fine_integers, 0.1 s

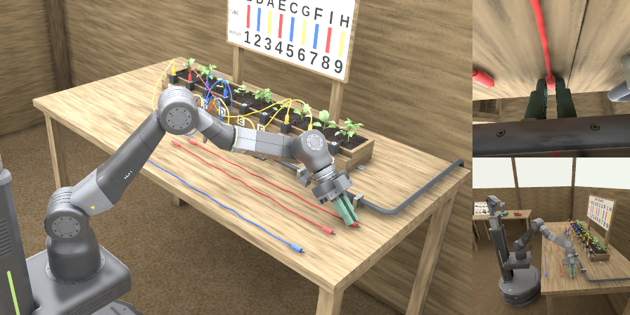R 561 -586 18, 1 -70 -71, 100 2 0, 10. Base. Camera -504 -1163 866, 63 59 -50, 70 -71 4
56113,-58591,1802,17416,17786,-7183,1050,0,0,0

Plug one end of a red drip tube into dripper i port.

56274,-58442,2475,17504,17743,-7081,0,3,-10,-3
